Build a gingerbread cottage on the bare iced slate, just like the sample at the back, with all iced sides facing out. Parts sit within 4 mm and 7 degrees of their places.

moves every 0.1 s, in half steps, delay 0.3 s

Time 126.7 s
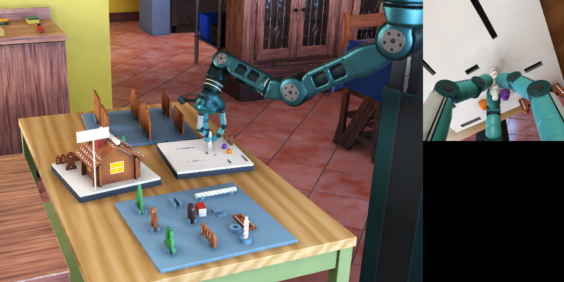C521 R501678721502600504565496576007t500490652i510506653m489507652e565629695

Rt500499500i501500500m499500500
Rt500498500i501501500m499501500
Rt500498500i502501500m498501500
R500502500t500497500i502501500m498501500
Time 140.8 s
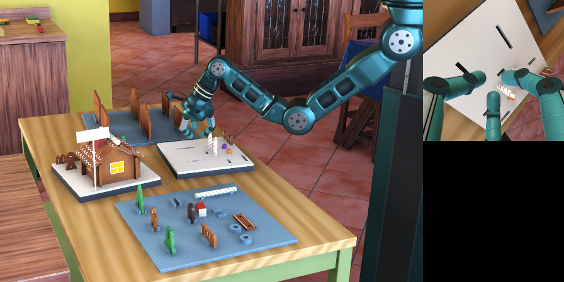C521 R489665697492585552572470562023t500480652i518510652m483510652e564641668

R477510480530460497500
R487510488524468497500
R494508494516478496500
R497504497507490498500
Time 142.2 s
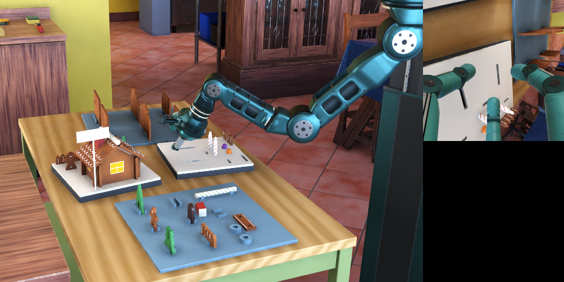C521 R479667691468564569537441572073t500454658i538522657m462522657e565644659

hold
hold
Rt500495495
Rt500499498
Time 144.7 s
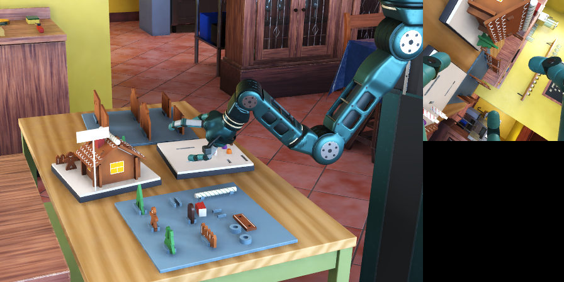C521 R486652654422535552475407526101t500435653i548527653m451528653e579653643

R514508429525468493500t500509500i489494500m511494500
R512510428523468493500t500510500i494497500m510494500
R510512428523468493500t500512500i495497500m505497500
R509512430523468493500t500512500i497498500m504498500
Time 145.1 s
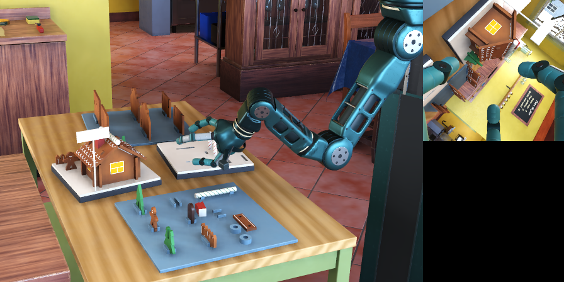C521 R489652638413532537466406501076t500446653i536521653m463521653e583655638

R509514430523468493500t500513500
R507516429523468493500t500502499i496497499m505497499
R505516430523468493500t500505498i491495497m509495497
R502518432523468493500t500502500i499500500m501500500
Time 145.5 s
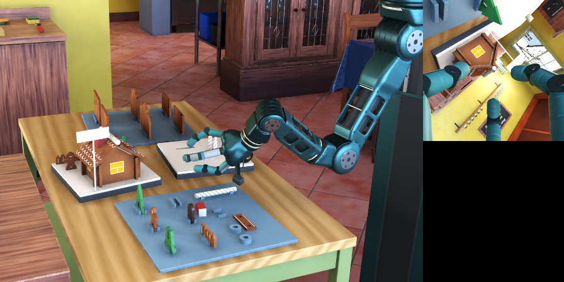C521 R491655622408532521464410476054t500460653i528516653m472516653e587655634

R500520433523468493500t500507499i497498499m503498499
R497520434523466493500t500500501i504503502m495503502
R497522436523466493500t500501500i503502501
R494522438523468493500
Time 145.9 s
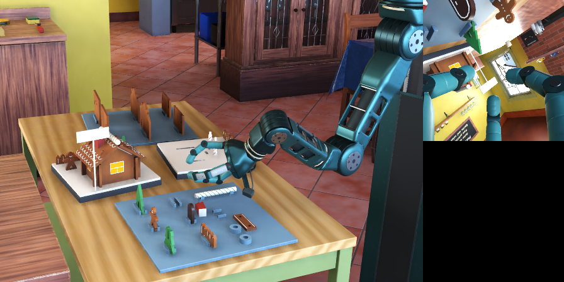C521 R492659606406535504467419451040t500467652i522513651m478513651e588655629

R492522439523468493500
R489522442523468493500
R485524447523468493500
R482524450523468493500
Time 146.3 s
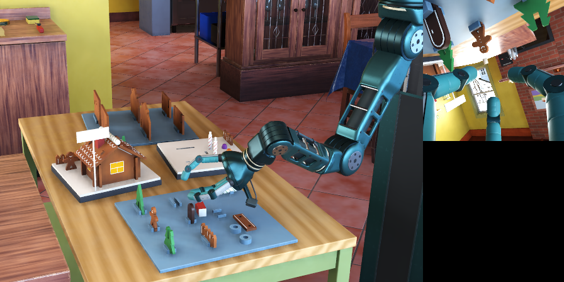C521 R491664591410541488478431431045t500468652i526515653m474515653e587652625

R481524454521468492500
R481522461519472493500
R482518469516476495500
R486512479514482496500
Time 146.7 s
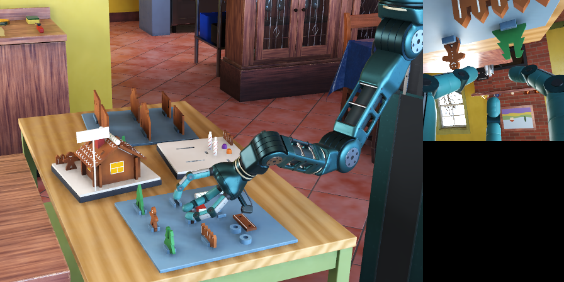C521 R488669579417550475493446416045t500469652i526515653m473515653e583648620

R490510486509486497500
R494506492505492497500
hold
R500498500
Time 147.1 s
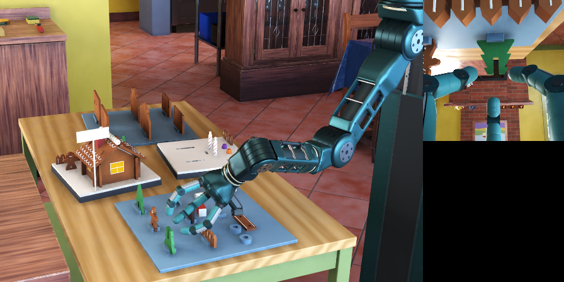C521 R484674572425557467507458410045t500469652i526515653m473515653e579643617

hold
R498500499
R489508495
R478514491
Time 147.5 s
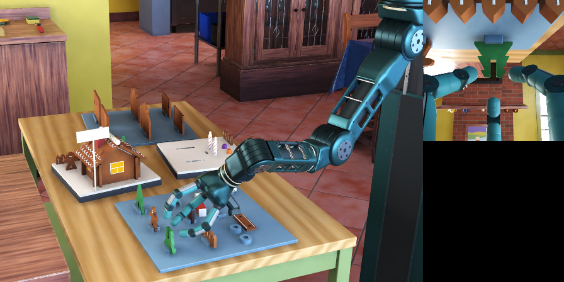C521 R483674571427559466510460409045t500469652i526515653m473515653e578642616

R476516490
R480514492
R491508495501500498500
hold
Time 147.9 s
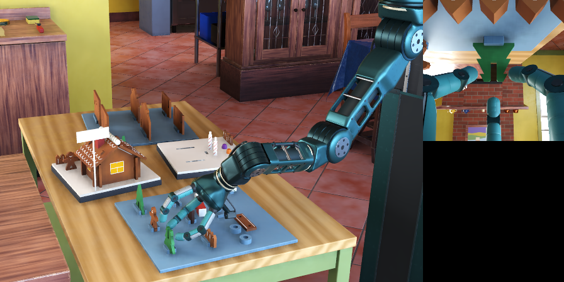C521 R480677569426559466510460409045t500469652i526515653m473515653e576640615

R500500500
hold
hold
Rt500502501i497498500m503498500
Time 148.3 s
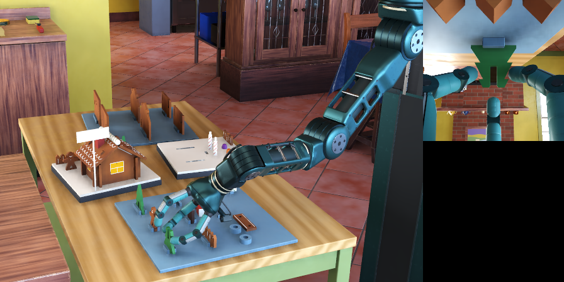C521 R478678568427559466510460409045t500469652i526515653m473515653e573637613

Rt500508501i495497500m505497500
Rt500505500
Rt500506500i495497500m505497500
Rt500503498i496498498m503498498
Rt500507497i492495496m506496497
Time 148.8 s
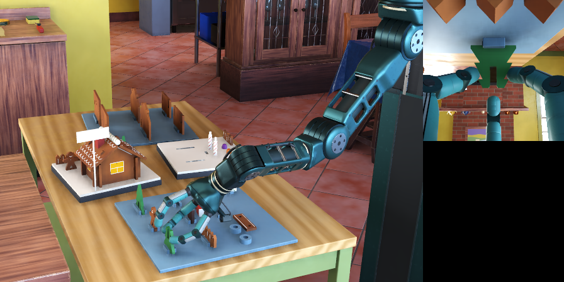C521 R478678568427559466510460409038t500473653i524514653m476514653e573637613

R500496500
R502480501t500507498i492495497m505497498
R503464505
R508458528500502500500
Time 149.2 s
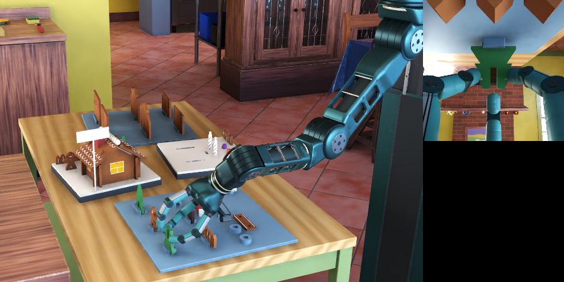C521 R478678568427559466510460409032t500474652i522513652m482511651e573637613

R515458553
R521462575500502500500
R525464589500504500500
R527470596
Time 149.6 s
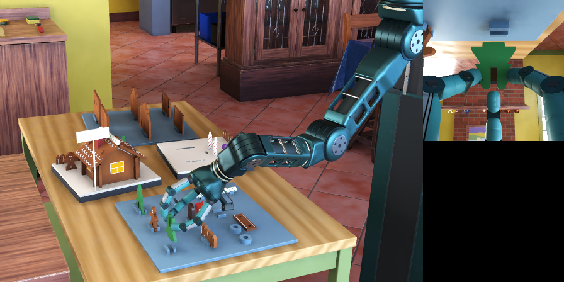C521 R479671572427559467509460409029t500475653i522513652m485509650e574638615

R527478596
R528482599499502502500
R528484599
R528488599500502500500
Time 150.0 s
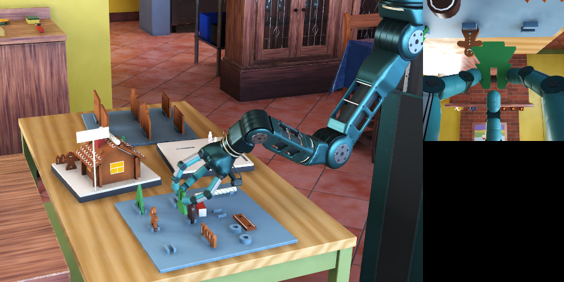C521 R485663592426559468507460409029t500475653i523513652m485508650e579648625

R528492599
R526494598502504501500
R528494601
R528496601500502500500
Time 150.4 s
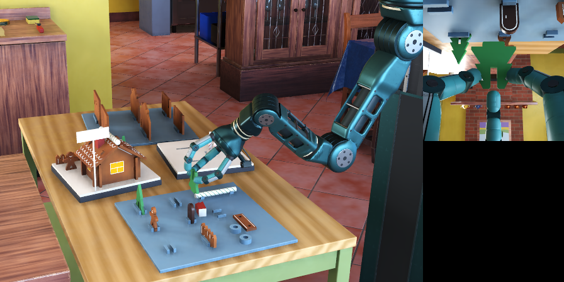C521 R492660613426559468507459409029t500475653i523513652m485508650e585655636

R528498599500502500500
R528500599
R528504599500502500500
R528506599
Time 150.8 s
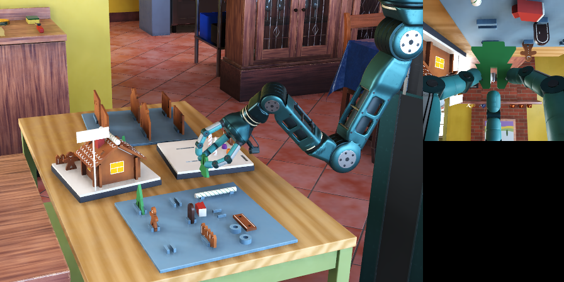C521 R498659636425559470505460409029t500475653i523513652m485508650e591660647

R528506599500502500500
R528510599500504500500
R526512598
R527518596
